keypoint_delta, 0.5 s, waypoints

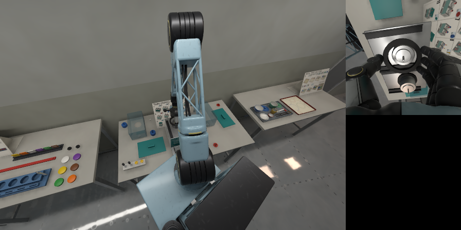R 22 857 641, -1 100 1, -9 -2 100, 99, tips 0 -64 175, 30 51 178, 0 58 178, -30 51 178. Base. Camera 1157, 0 78 63, 100 0 0

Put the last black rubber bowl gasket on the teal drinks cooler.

R508521504501499515502499486t500505500i500498500m500494500r500498500 B500500500
